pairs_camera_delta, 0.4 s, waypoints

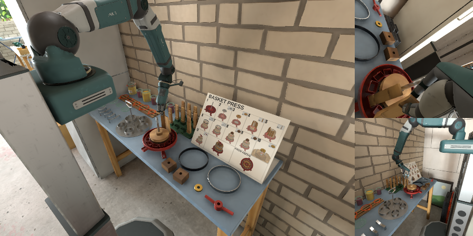R -83 -29 1024, -6 79 61, -27 58 -77, 0, tips 15 37 124, 16 55 125, 6 44 66. Base. Camera 1535, -7 -83 -55

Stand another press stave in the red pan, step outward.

position x=-2 y=+6 z=-1 rotation rx=+0.0 ry=+0.5 rz=+0.0 grip=+1 thumb thumb_x=+0 thumb_y=+8 thumb_z=-3 index index_x=+1 index_y=-7 index_z=-3 middle middle_x=+0 middle_y=+1 middle_z=-3
